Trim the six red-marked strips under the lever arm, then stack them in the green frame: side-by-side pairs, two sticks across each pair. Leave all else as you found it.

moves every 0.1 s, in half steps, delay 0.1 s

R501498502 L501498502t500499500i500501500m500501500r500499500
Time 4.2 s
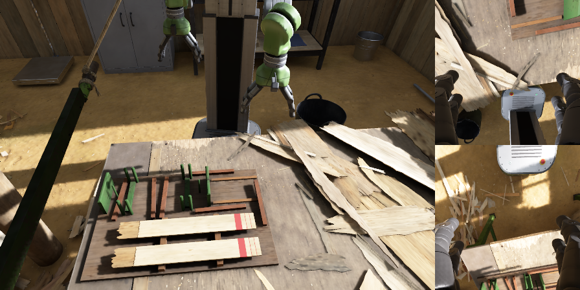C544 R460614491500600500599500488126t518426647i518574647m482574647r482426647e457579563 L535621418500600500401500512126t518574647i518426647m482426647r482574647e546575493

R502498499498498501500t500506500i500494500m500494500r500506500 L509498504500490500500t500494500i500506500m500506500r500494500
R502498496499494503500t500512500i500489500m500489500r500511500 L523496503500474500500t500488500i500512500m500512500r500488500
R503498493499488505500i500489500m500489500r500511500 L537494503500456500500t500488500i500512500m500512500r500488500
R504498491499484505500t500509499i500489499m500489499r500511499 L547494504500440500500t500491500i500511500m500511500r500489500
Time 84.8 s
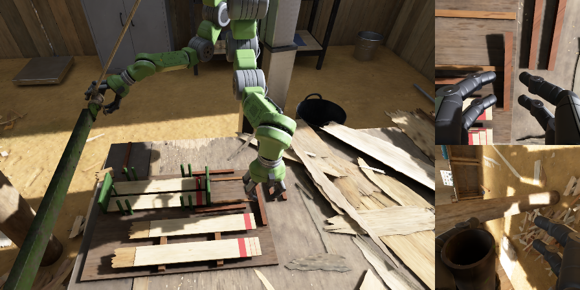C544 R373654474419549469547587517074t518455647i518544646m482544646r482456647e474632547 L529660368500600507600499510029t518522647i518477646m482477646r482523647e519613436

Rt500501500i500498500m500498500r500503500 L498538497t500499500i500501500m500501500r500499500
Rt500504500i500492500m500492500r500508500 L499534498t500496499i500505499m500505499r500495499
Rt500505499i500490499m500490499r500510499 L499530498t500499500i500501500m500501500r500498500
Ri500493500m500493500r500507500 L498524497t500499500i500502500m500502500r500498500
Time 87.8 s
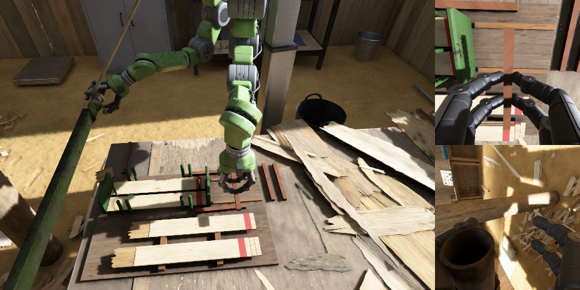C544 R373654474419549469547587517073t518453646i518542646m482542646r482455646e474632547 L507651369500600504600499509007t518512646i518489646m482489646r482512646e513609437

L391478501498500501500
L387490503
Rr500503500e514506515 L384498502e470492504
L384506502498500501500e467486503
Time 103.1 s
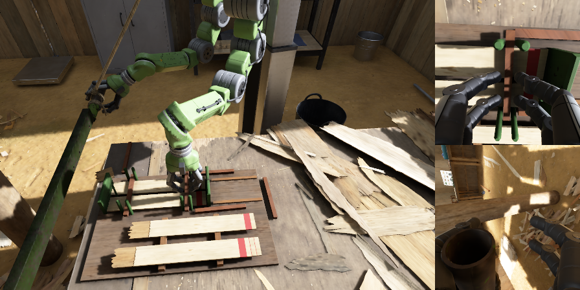C544 R373654474419549469547587517067t518456646i518539646m482539646r482458646e474634547 L472661377500600500600500509017t518516646i518484646m482484646r482516646e504618441

Ri500502500 L504458432502556499500
L505484415502566499500
Ri500501500r500502500 L506498413500570500500
Ri500501500m500501500 L508504416498570501500
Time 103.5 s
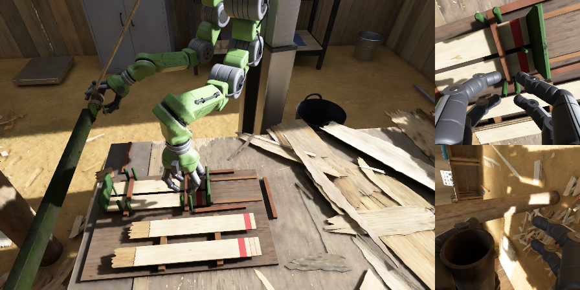C544 R373654474419549469547587517071t518454646i518541646m482542646r482455647e474634547 L473650366500600501597500474018t518517647i518483646m482483646r482517646e501608431

L507508419497570499500
Ri500501500 L505512420497570499500
L505516420498570501500
L505522420498570501500
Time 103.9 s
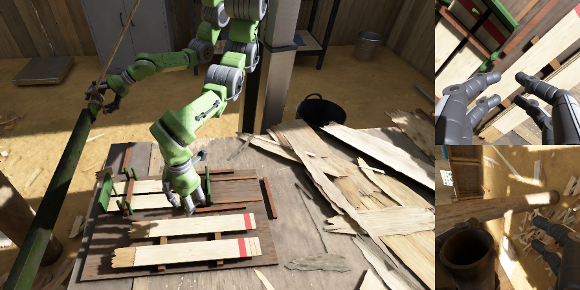C544 R373654474419549469547587517072t518454646i518542646m482542646r482455646e474634547 L475650350500600501572500431018t518517646i518483646m482483646r482517646e499601418

L505530420498570501500
L505536422498562501500
L503542428498552501500
L502542441497542499500
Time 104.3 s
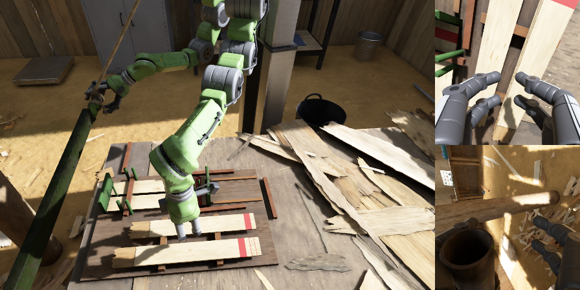C544 R373654474419549469547587517072t518454646i518542646m482542646r482455646e474634547 L477654335500600501532501405018t518517646i518483646m482483646r482517646e497595405

L502540457497528499500
L499532471497516499500
hold
L496510489498502501500
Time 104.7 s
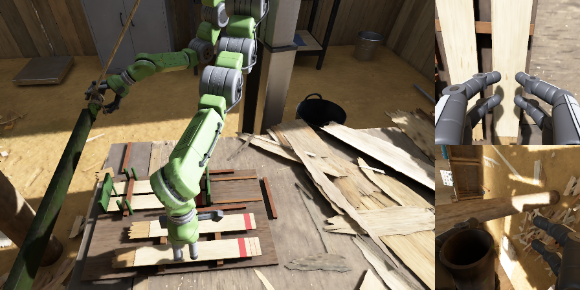C544 R373654474419549469547587517072t518454646i518542646m482542646r482455646e474634547 L478660327500600501510501400018t518517646i518483646m482483646r482517646e497592397

hold
hold
L496518493t500506500i500493500m500494500r500506500
L498528492t500511500i500488500m500488500r500511500
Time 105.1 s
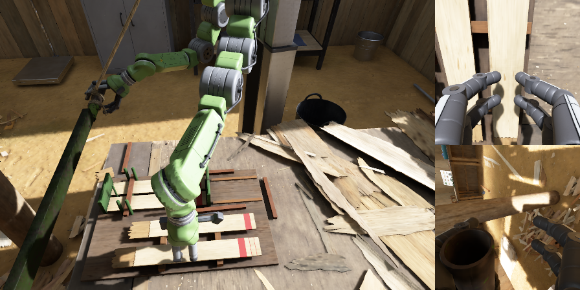C544 R373654474419549469547587517072t518454646i518542646m482542646r482455646e474634547 L478661326500600500509500400018t518517646i518483646m482483646r482517646e497592397

L498534492t500516500i500483500m500483500r500516500
L498530492t500515500i500484500m500484500r500515500
L498528492r500511500
L498522492
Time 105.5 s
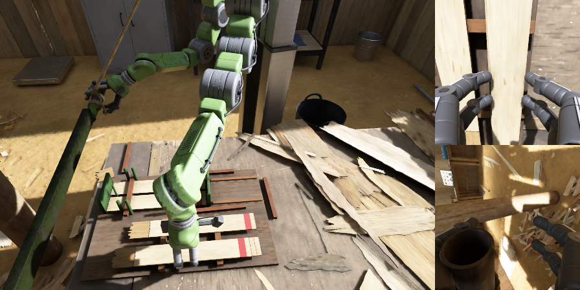C544 R373654474419549469547587517072t518454646i518542646m482542646r482455646e474634547 L478665327500600500509500400048t518533647i518468647m482469647r482531647e497594397

L497516490t500501500i500498500
hold
hold
hold
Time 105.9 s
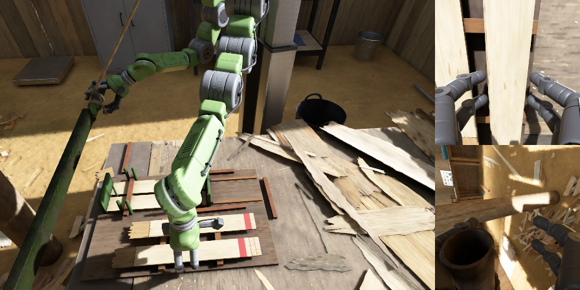C544 R373654474419549469547587517072t518454646i518542646m482542646r482455646e474634547 L478668327500600500509500400058t518537647i518463646m482463646r482537647e497595397

hold
hold
L498506492
hold
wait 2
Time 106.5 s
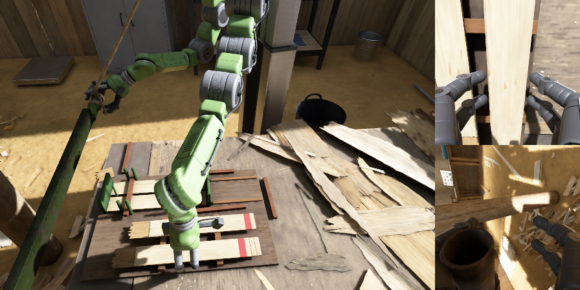C544 R373654474419549469547587517072t518454646i518542646m482542646r482455646e474634547 L478667327500600500509500400057t518537647i518463646m482463646r482537647e497595397

Lt500495500i500505500m500505500r500495500
hold
Lt500495500i500505500m500505500r500495500
Lt500496500i500505500m500505500r500495500
Lt500496499i500505499m500505499r500495499
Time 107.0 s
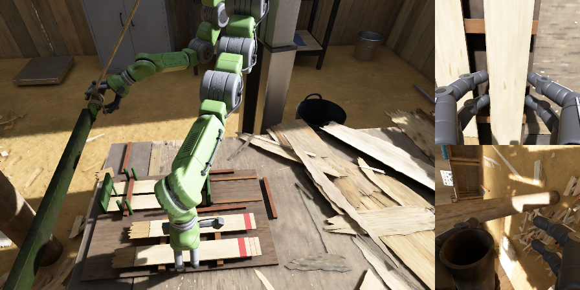C544 R373654474419549469547587517072t518454646i518542646m482542646r482455646e474634547 L478667327500600500509500400049t518532647i518467646m482467647r482533647e497595397

Lt500493498i500510498m500510498r500490498
L495496499i500510498
L490474511502498499500t500494499
Re513506513 L483450529502496499500e505502551
Re513508513 L473432549500494500500e505500567
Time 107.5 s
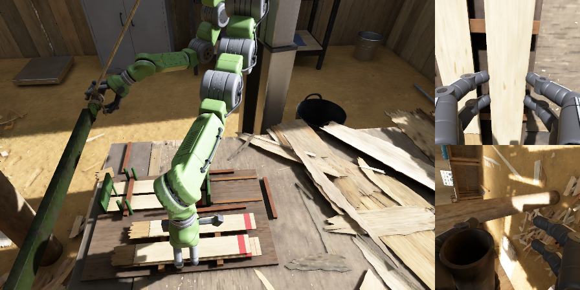C544 R373654474419549469547587517072t518454646i518542646m482542646r482455646e474634547 L478665328500600500509500400046t518531646i518469646m482469646r482531646e497595399

L467434569500492500500
L461448587502490499500
L457470596503490498500
L453486601504490500500
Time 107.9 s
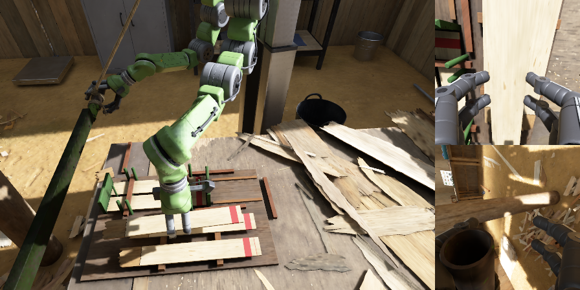C544 R373654474419549469546587517072t518454646i518542646m482542646r482455646e474634547 L472651343500600499515499401046t518531646i518469646m482469646r482531646e497597413

L453498603503488501500
L452504606502488499500
L452506606502488499500
L453506603504488500500
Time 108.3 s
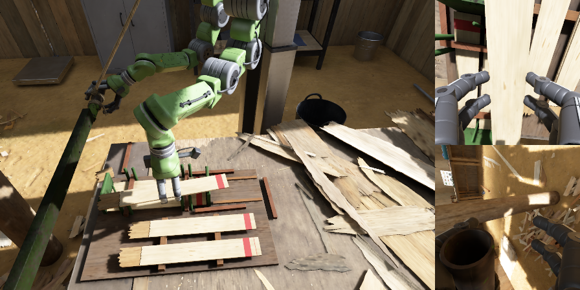C544 R373654474419549469546587517072t518454646i518542646m482542646r482455646e474634547 L463648365500600498522499403046t518531646i518469646m482469646r482531646e497602429

L453506603504488500500
Re514506515 L454508605503488501500e518528573
Re515500517 L454514605502488499500e521536569
L454526605502488499500e523530565
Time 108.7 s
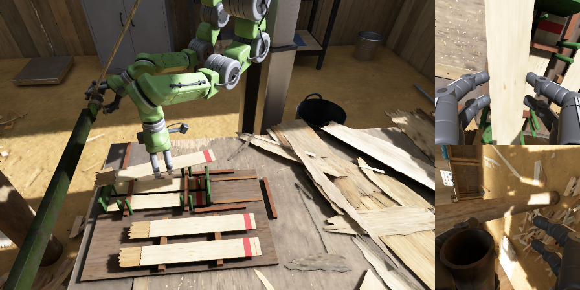C544 R373654474419549469546587517072t518454646i518542646m482542646r482455646e474634547 L454648387500600499531499405046t518531646i518469646m482469646r482531646e498606443

L453538601503488501500e528522562
Re515500517 L457552596503488501500
R499528498 L458558593503490501500
R499552498 L460564589502490499500
